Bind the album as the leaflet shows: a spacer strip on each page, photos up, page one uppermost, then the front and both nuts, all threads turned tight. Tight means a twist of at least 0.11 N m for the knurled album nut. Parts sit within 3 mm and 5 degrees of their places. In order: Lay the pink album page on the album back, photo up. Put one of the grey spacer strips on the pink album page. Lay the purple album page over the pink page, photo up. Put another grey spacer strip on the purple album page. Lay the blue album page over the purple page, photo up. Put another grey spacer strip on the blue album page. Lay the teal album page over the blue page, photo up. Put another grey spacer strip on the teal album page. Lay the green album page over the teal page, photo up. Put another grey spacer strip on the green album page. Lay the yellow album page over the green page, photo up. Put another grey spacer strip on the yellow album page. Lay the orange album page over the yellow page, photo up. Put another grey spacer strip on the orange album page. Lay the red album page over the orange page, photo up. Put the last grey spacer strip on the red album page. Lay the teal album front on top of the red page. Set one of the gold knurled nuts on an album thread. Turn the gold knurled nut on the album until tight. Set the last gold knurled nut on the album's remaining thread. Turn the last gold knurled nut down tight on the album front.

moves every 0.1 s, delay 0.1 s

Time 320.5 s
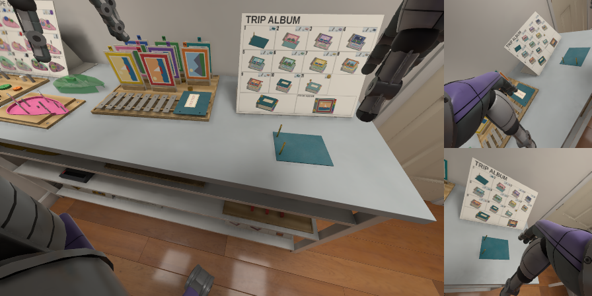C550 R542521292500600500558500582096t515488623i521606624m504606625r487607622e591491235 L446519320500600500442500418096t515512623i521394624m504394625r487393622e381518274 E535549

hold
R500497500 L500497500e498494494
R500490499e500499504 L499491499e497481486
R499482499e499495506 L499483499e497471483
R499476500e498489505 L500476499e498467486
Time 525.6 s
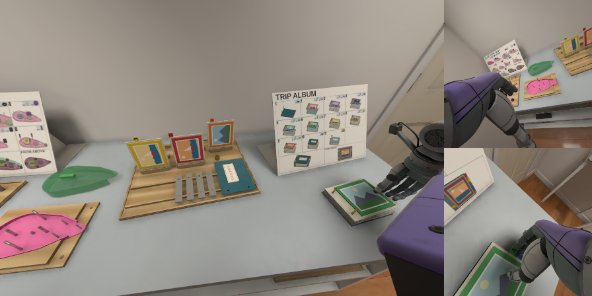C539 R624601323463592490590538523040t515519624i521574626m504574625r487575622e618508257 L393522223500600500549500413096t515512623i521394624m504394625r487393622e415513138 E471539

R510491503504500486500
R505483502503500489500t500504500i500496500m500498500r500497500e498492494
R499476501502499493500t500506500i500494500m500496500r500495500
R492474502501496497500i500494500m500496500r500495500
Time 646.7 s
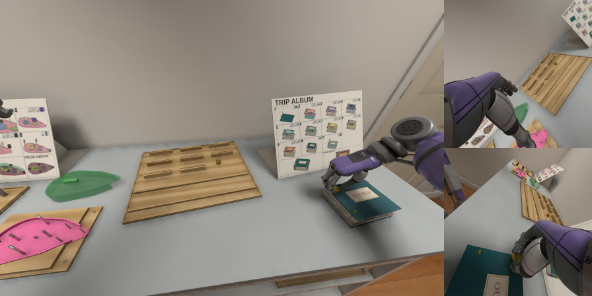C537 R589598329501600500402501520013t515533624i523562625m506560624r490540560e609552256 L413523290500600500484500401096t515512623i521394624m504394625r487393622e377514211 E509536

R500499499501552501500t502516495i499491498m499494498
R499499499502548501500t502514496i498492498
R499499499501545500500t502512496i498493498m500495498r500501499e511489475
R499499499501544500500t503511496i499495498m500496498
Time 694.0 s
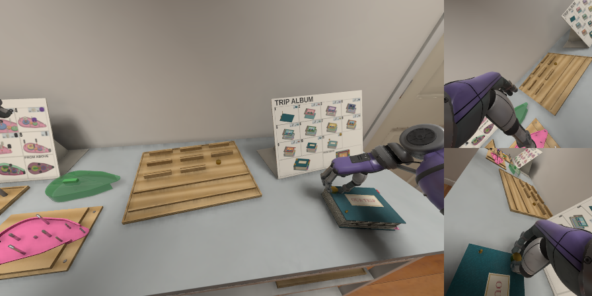C537 R588598329500600500408500539013t515534623i524562625m505562624r490542557e606565252 L413523290500600500484500401096t515512623i521394624m504394625r487393622e377514211 E509536

R500505500
R500506500
R500506500500501499500
R500506500500502500500
R500505500500506500500
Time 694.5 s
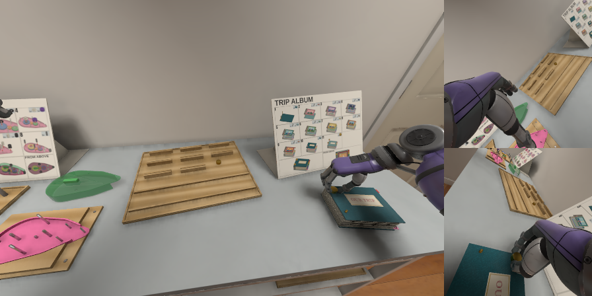C536 R588599329500600500408500539013t515535623i524562625m505562624r490543556e606565252 L413523290500600500484500401096t515512623i521394624m504394625r487393622e377514211 E509536

R500504500500512500500
R500504500500516500500
R500504500500517500500
R500504500500517500500
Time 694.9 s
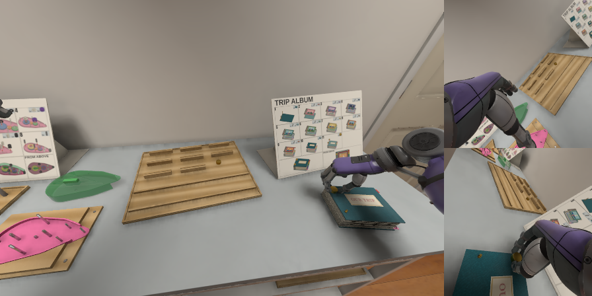C536 R588599329501600501415500553013t513535623i524562625m506562624r490543556e608566248 L413523290500600500484500401096t515512623i521394624m504394625r487393622e377514211 E509536

R500504500500518501500
R501504500500518501500t507519493
R501504500500517500500
R500505500499517500500t509519493
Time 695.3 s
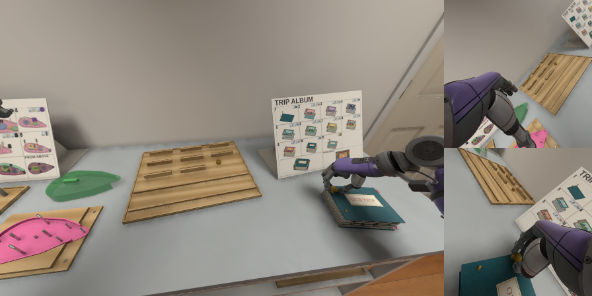C536 R588599329500600501431500573012t510535623i524562625m506562624r490543556e610567242 L413523290500600500484500401096t515512623i521394624m504394625r487393622e377514211 E509536

R500504499499517500500
R500504499500517500500t511518494i497489496m500492497
R500504500500517500500
R500504499500514500500
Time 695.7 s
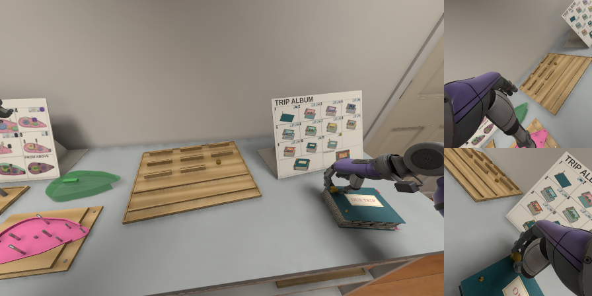C536 R588599329501600500451500587010t509536622i525562625m505561624r490543556e612568238 L413523290500600500484500401096t515512623i521394624m504394625r487393622e377514211 E509536

Rt514518494
hold
Rt516518493i497488495
hold
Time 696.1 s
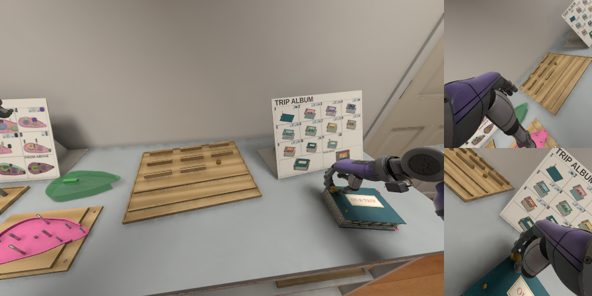C536 R588599329501600501461500592010t508536622i525562625m506561624r490543556e612568237 L413523290500600500484500401096t515512623i521394624m504394625r487393622e377514211 E509536

R500501500500498500500t509509498i498494498m500496498
R500503500500493500500t499500500i499500500m500499500
R500503500500489500500t499499500i500501500m500501500
R500502500499488500500t499498500i500502500m500502500
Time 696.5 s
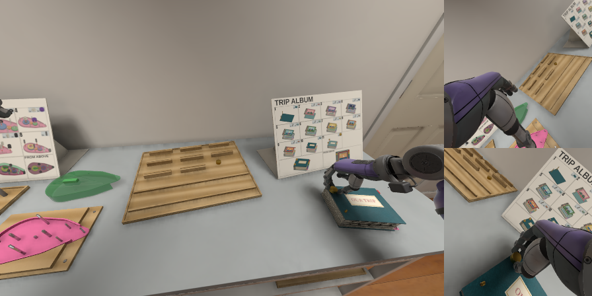C536 R588599329501600501455499589012t508535622i525563625m505561624r490543556e612568237 L413523290500600500484500401096t515512623i521394624m504394625r487393622e377514211 E509536

R500501500499489500500t500498500i500502500m500503500
R500499500500491500500t500497500i500502500m500503500
R500498500500494500500t500496500i500502500m500504500
Ri500501500
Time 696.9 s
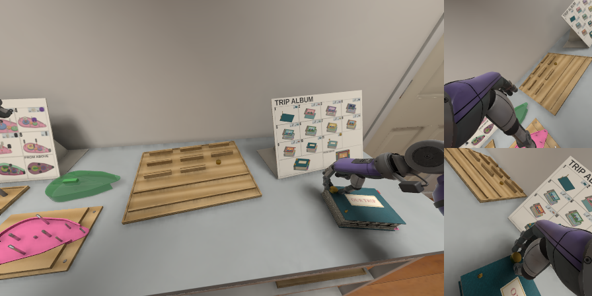C537 R588598329501600500442500581018t508533622i525566625m505565624r490543556e611567239 L413523290500600500484500401096t515512623i521394624m504394625r487393622e377514211 E509536

R500500500500499500500t502497500m500501500r500499502
Rt504497501i499500500r500499505
Rt505497502i499501500m501500501r500498506
R500500500500492500500t505498501i499500500m501501500r500499508
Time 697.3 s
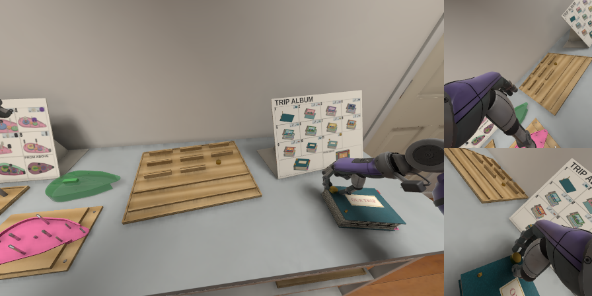C537 R588598329501600500440500580023t511529623i524566625m505566624r490541560e611567240 L413523290500600500484500401096t515512623i521394624m504394625r487393622e377514211 E509536

R500500501500476500500t504504500i499498500m501499500r500499504
R499500502500466501500t502500500i500500501m500500501r500500503
R499500502500466501500t501506499i500498500m500497500r500500501
R499499501500474500500t500499501m500499500
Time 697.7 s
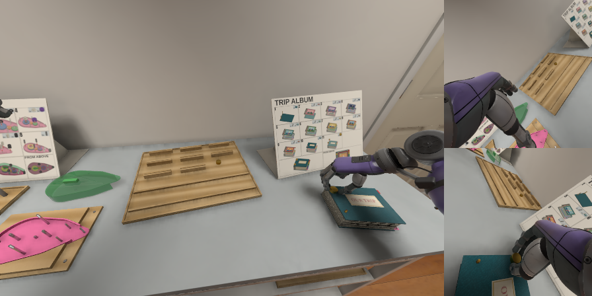C537 R588598329499600500416499554022t515529624i524566626m506567625r490540565e608566246 L413523290500600500484500401096t515512623i521394624m504394625r487393622e377514211 E509536

R500499500t500502501i500494500m500495500
R500500500500497500500t500497500
Rt500498500i500495500m500496500
Rt500502500i500498500m500499500
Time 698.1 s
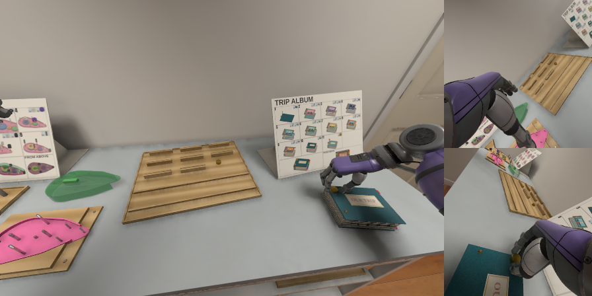C536 R588598329499600501408499538018t515529624i524562626m506562625r490540566e606565252 L413523290500600500484500401096t515512623i521394624m504394625r487393622e377514211 E509536

Rt501511498i499495498m500496498r500500499
Rt502519495i498491497m499493497r500500497
hold
Ri498490497m500492497r500500497
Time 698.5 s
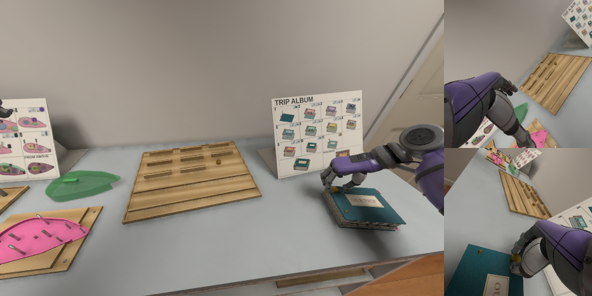C536 R588598329499600500408499539014t515532624i524561626m506561625r490540564e606565252 L413523290500600500484500401096t515512623i521394624m504394625r487393622e377514211 E509536

Rr500500497
hold
Rt501516495r500500497
hold
R500501500r500501497
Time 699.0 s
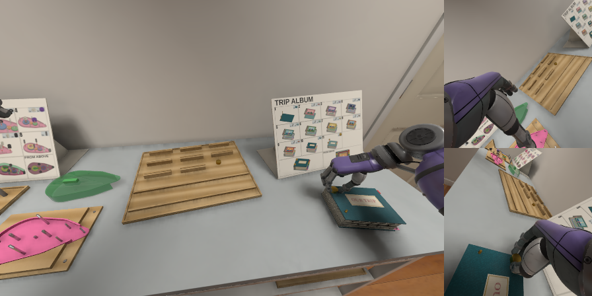C537 R588598329499600500408499539014t515532624i524561626m507560625r490540560e606565252 L413523290500600500484500401096t515512623i521394624m504394625r487393622e377514211 E509536

R500503500499500499500
R499505500499501499500
R499506500t502518494i498490496m499492496r500501499
R500506499500501500500t503521493i498489496m499491496r500501499
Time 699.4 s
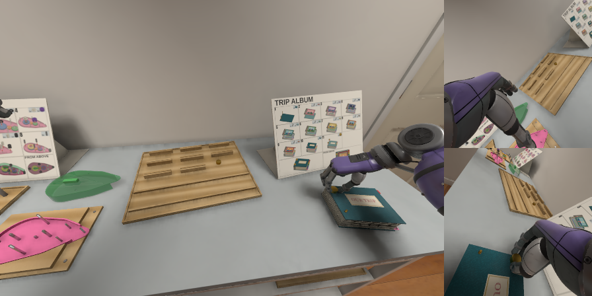C536 R588598330500600500408500539014t515532624i524560626m507560625r490541557e606565253 L413523290500600500484500401096t515512623i521394624m504394625r487393622e377514211 E509536

R500505500500502500500t503523491i498488495m499490495r500501499
R500505500500506500500i498488496r500501499
R500504500500512500500
R500504499500516501500m500490496
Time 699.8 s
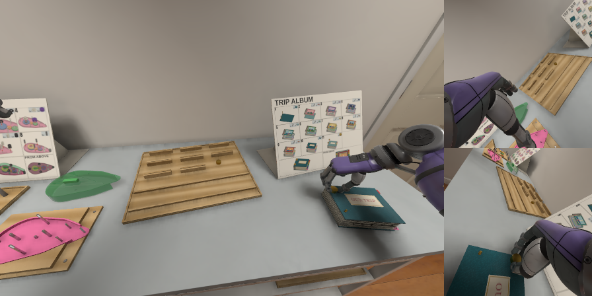C536 R588598330501600500410501543013t514532624i524560625m506560624r490543556e606565251 L413523290500600500484500401096t515512623i521394624m504394625r487393622e377514211 E509536

R500504500500517501500
R500504500500517500500t507522492
R500504500500518500500
R501504500500518500500t509523492m499489495
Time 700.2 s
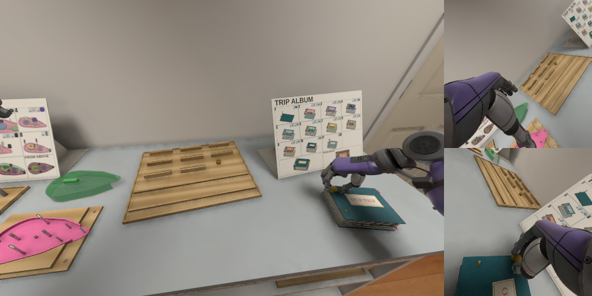C536 R588599329501600500422500563013t511532623i524559625m506560625r490543556e609567246 L413523290500600500484500401096t515512623i521394624m504394625r487393622e377514211 E509536

R501504499500517500500
R501504499499517501500
R500504499499517501500t512522492
R500504499500518500500
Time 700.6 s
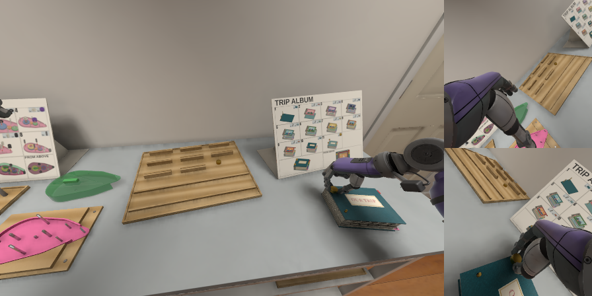C536 R588599329500600500441500580011t509533623i524559625m505560625r490543556e611568241 L413523290500600500484500401096t515512623i521394624m504394625r487393622e377514211 E509536

R499504499500518500500t514521492i497487495
R499504499500514500500
R499504499
Rt516521493
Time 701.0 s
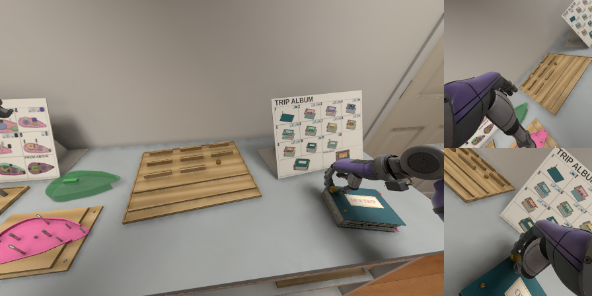C536 R588599329500600500461500592010t508535622i524560626m505559624r490543556e611568237 L413523290500600500484500401096t515512623i521394624m504394625r487393622e377514211 E509536

hold
Rt517521492i497486494
R500501500500498500500t509511497i498493497m500495498
R500503500499493500500t499500500i500499500m500499500
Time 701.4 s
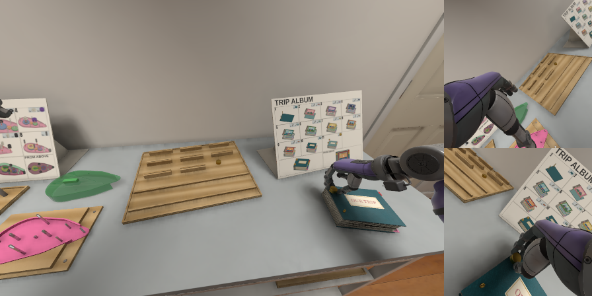C536 R588599329501600500461500592010t509535623i525560625m505559624r490543556e611568237 L413523290500600500484500401096t515512623i521394624m504394625r487393622e377514211 E509536

R499503499499489501500t499499500i500501500m500501500
R500502499500487500500t498498500m500502500
R500500500500488500500t499498500i499501500m500503500
R499499500500491500500t499497500i499502500m500503500
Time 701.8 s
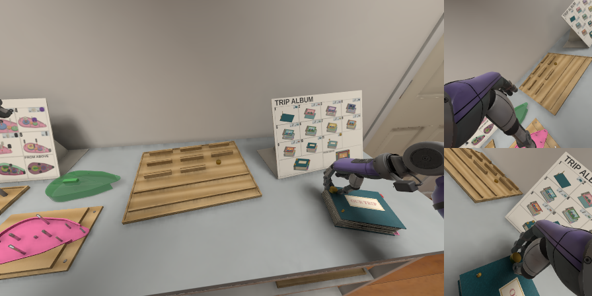C536 R588598329500600500447500585014t509533623i525563626m505561625r490543556e611568239 L413523290500600500484500401096t515512623i521394624m504394625r487393622e377514211 E509536

R500498500500494500500t502494500i499506499m501506500r500498504
Rt504495501i500505499m501506500r500499505
Rt505497501i500503500m501504500r500499505
Rt504499501r500499506
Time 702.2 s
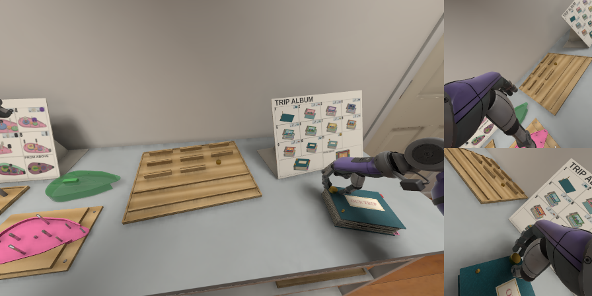C536 R588598329500600500441500580026t511527624i524568625m506567625r490542560e611567241 L413523290500600500484500401096t515512623i521394624m504394625r487393622e377514211 E509536

Ri500499500
R500501500500502500500r500499504
R500501500500505500500t501500500
R500500500500508500500
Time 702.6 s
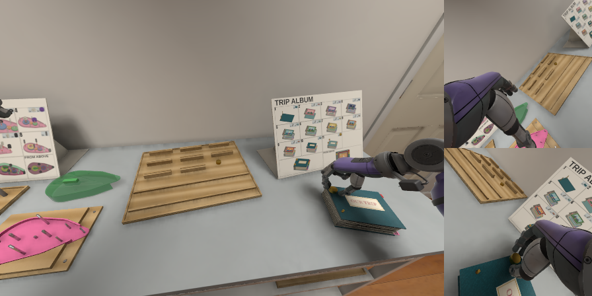C537 R588598329500600500443500582026t514527624i524567625m506568625r490540565e611567240 L413523290500600500484500401096t515512623i521394624m504394625r487393622e377514211 E509536

R499500500500509500500
R499501500500509500500
R500501500500507500500
R500500500500505500500
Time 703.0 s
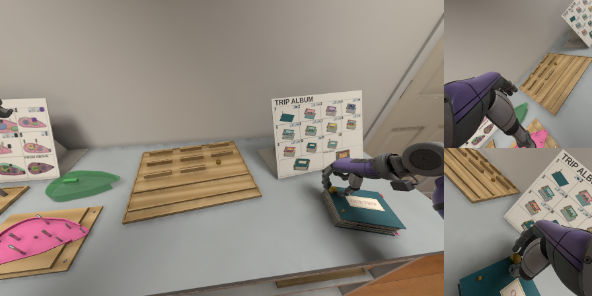C536 R588598329500600500454500589026t515527624i524567625m506568625r490540566e611568239 L413523290500600500484500401096t515512623i521394624m504394625r487393622e377514211 E509536

hold
hold
hold
Rt500504500i500496500m500496500
hold
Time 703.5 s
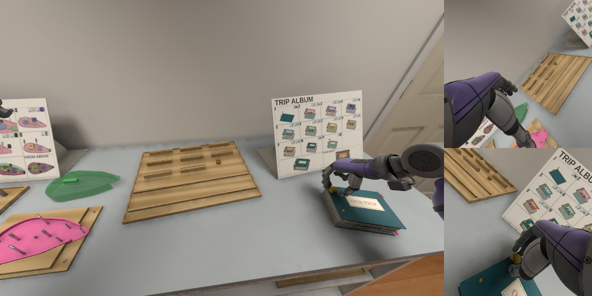C536 R587598329500600500456500590026t515527624i524567625m506568625r490540566e611568238 L413523290500600500484500401096t515512623i521394624m504394625r487393622e377514211 E509536

Rt500504500i500496500
Rt500504500i500496500m500496500
Rt500499500i500496500
Ri499500500m500496500
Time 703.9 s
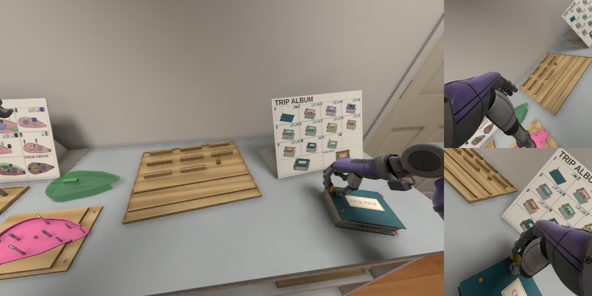C536 R587598329500600500456500590017t515530624i524562625m506563625r490540566e611568238 L413523290500600500484500401096t515512623i521394624m504394625r487393622e377514211 E509536

Rt500505499i499498500m500499500
Rt501515496i499494498m500495498r500500498
Rt502518495i499491497m500494497r500500497
Rm500493497r500500497
R501500500500497500500t502516495i498491497m500493497r500500497
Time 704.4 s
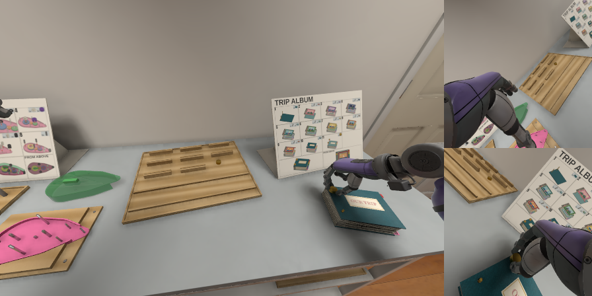C536 R587598329500600500456500590014t515532624i524561625m506561625r490540564e611568238 L413523290500600500484500401096t515512623i521394624m504394625r487393622e377514211 E509536

R502500501500493500500r500500497
R503500502500489500500t501516495i498490497m499492497r500500497
R504500503500486500500t500517494r500500497
R504500503500485500500t499518494r500501497
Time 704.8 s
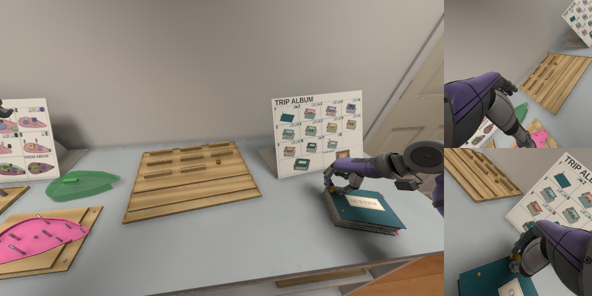C536 R588598330500600500446500584013t517533624i524561625m506560624r490540560e611568240 L413523290500600500484500401096t515512623i521394624m504394625r487393622e377514211 E509536

R504500503500484500500t499521492i498487495m500492496
R504500503500483500500t498522492r500501498
R504500503500484500500i498486495r500501498
R504500503500484500500t495522492
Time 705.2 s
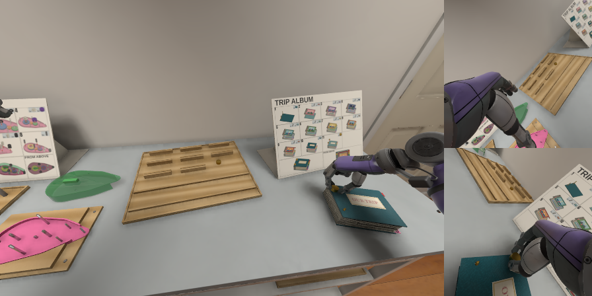C536 R590598331500600500427500568012t520533624i524562625m505559624r490541557e609567245 L413523290500600500484500401096t515512623i521394624m504394625r487393622e377514211 E509536

R504500502500484500500
R504500502500485500500
R503500502500489500500t494521492r500501500
R501500501500493500500t496511497i498493498m500496499
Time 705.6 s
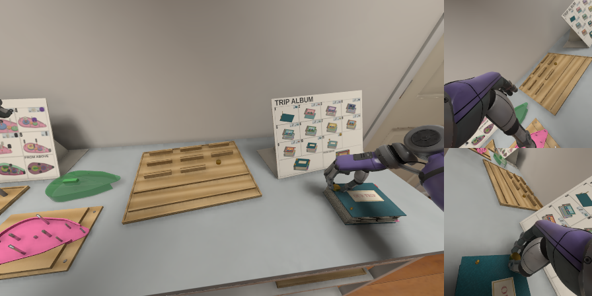C536 R592598332500600500414500551012t520534624i525562626m505559624r490542556e606565251 L413523290500600500484500401096t515512623i521394624m504394625r487393622e377514211 E509536

Rt501500500i500499500m500499500r500499500
R500500500t500499500i500501500m500501500r500499500
Rt500499500i500502500m500502500
Rt499499500i500502500m500502500
Rt499498500i500502500m500503500
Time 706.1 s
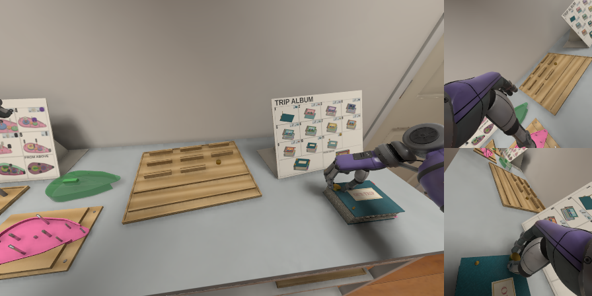C537 R592598332500600500412500547017t520531625i524564626m505561625r490542556e606564253 L413523290500600500484500401096t515512623i521394624m504394625r487393622e377514211 E509536

Rt497495500i500504500m500505500r500499504
Rt496494499r500499505
Rt495494500r500500507
Rt496497500m501502501r500499506
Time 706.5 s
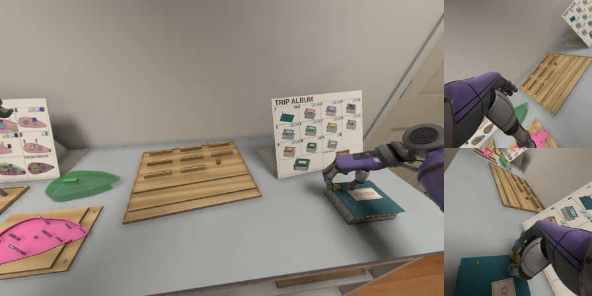C536 R592598332500600500412500547026t517526624i524568626m505566625r490541560e606564253 L413523290500600500484500401096t515512623i521394624m504394625r487393622e377514211 E509536

Rt498500500
Rt500501500i499499499r500500502
Rr500500501
Rt500501500r500500501
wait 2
R501487500t500498500i500503500m500503499
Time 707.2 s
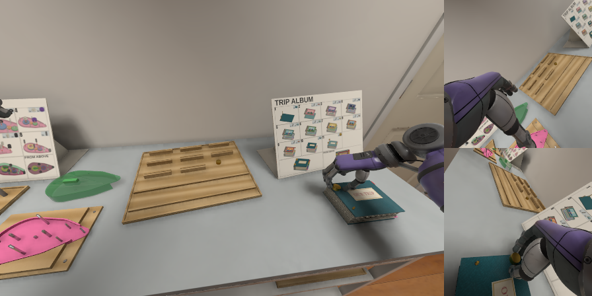C536 R592598332500600500412500547027t515526624i523567625m506567625r490540566e606564253 L413523290500600500484500401096t515512623i521394624m504394625r487393622e377514211 E509536

R498473501500501500500
R484468502500507500500m500502500
R468472504500515500500
R452485506500523500500
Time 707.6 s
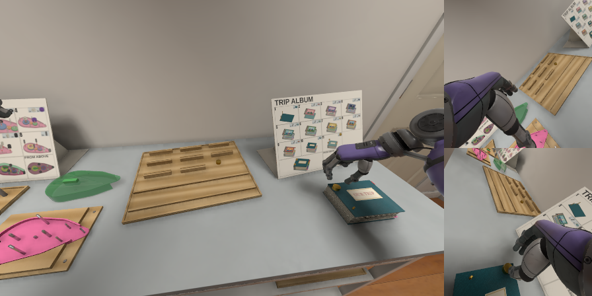C537 R587588333500600500416500554032t515524624i523570625m506570625r490540566e606562254 L413523290500600500484500401096t515512623i521394624m504394625r487393622e377514211 E509536

R439497508500529500500
R433503509500532501500
R433503511500532501500
R435503515501530501500
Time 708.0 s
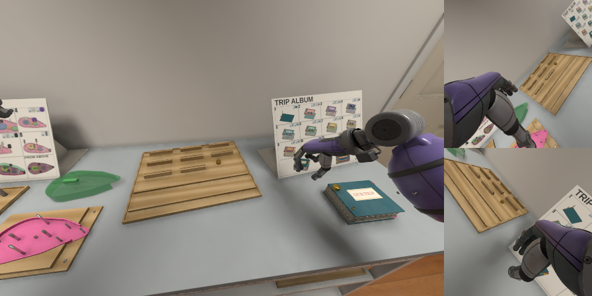C536 R561586336501600499446501584032t515524624i523570625m506570625r490540566e603567254 L413523290500600500484500401096t515512623i521394624m504394625r487393622e377514211 E509536

R437503520501529500500
R438503525500528500500
R441502530500526500500
R443503534500524500500e441492538
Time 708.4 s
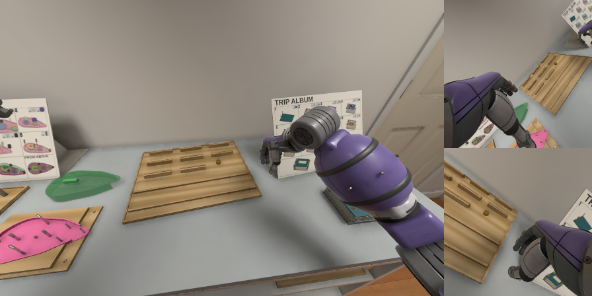C537 R534587346500600499486501599032t515524624i523570625m506570625r490540566e586571269 L413523290499600500484500401096t515512623i521394624m504394625r487393622e377514211 E509536

R445503537500523500500
R447503539501523500500
R448504540501522500500e429470525
R456508534500518499500e439464518
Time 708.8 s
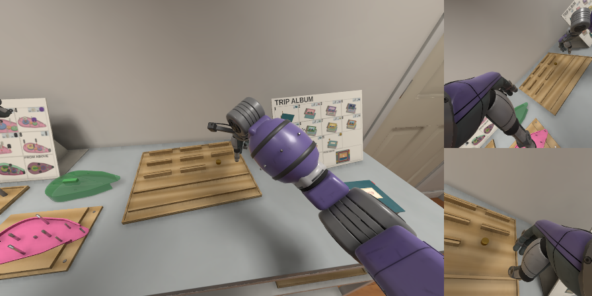C537 R509588362499600499521501598032t515524624i523570625m506570625r490540566e558566284 L413522290499600500484500401096t515512623i521394624m504394625r487393622e377514211 E509536

R466512526500514499500e447464510
R477516519501511500500e457473503
R488520511e473487501
R497520504500502500500e490498499
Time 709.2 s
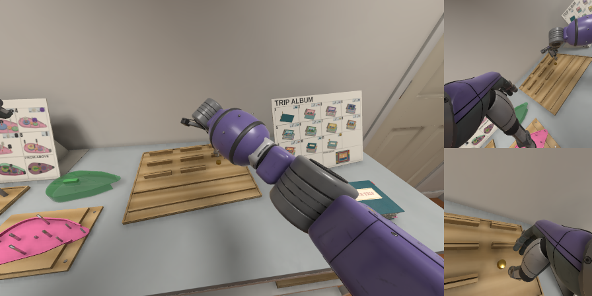C536 R496594372500600500539500592032t515524624i523570625m506570625r490540566e533551289 L413523290500600500484500401096t515512623i521394624m504394625r487393622e377514211 E509536

R501512502500501500500
hold
hold
hold
hold
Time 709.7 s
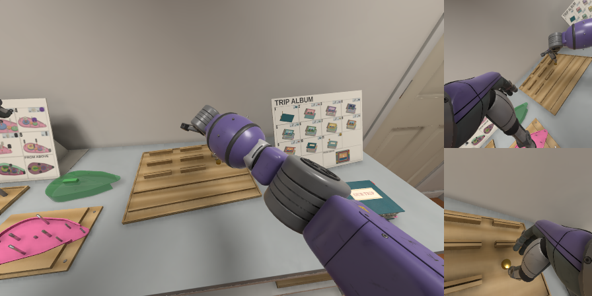C536 R495598373500600500540500592032t515524624i523570625m506570625r490540566e530550289 L413523290500600500484500401096t515512623i521394624m504394625r487393622e377514211 E509536

hold
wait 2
R500513500e500502499
R500524500e498503499
R499524500e496503498
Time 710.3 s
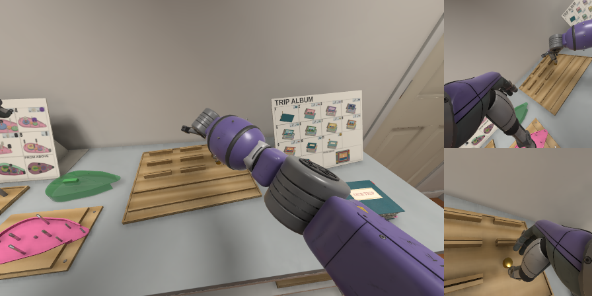C536 R496602373500600500540500592032t515524624i523570625m506570625r490540566e530551289 L413523290500600500484500401096t515512623i521394624m504394625r487393622e377514211 E509536

R499518500t500503500i500499500m500497500e496502498
R500509500500500501500t500508500i500493500m500492500e499501499
R500503500t500511500i500490500m500489500e501500500
Rt500507500i500490500m500495500
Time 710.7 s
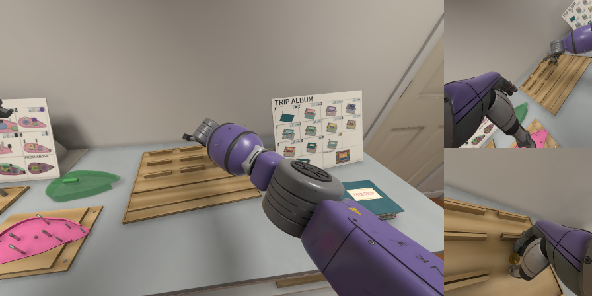C536 R495608373500600500540500592023t515528624i524566625m506565625r490540566e529552288 L413523290500600500484500401096t515512623i521394624m504394625r487393622e377514211 E509536

Ri500496500m500495500
Rt501504499i500500499m500498499
Rt502511497i499497499m500495498r500500498
Rt502517495i499494498m499494497r500500497
